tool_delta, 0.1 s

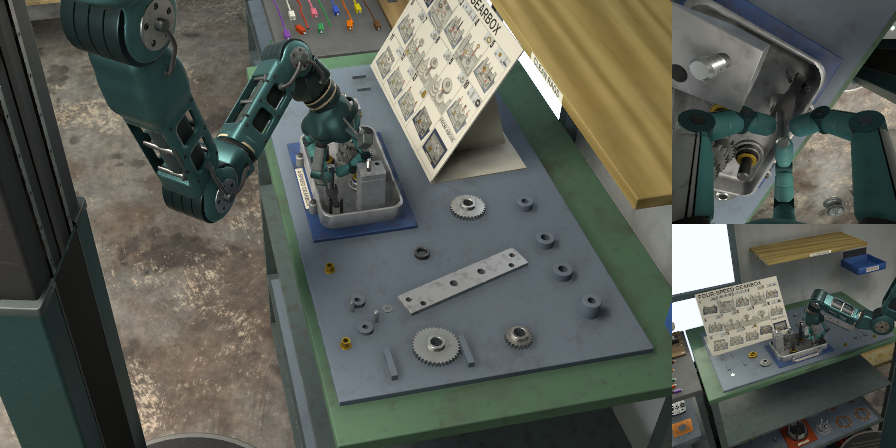R -20 996 1244, -2 100 -6, -99 -3 -14, 16, tips 0 -17 136, 13 8 136, -14 8 136. Base. Camera 1941, -1 66 75, 100 1 0

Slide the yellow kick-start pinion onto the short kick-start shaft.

R500500493500500500510t500493500i508505500m494503500 B500500500
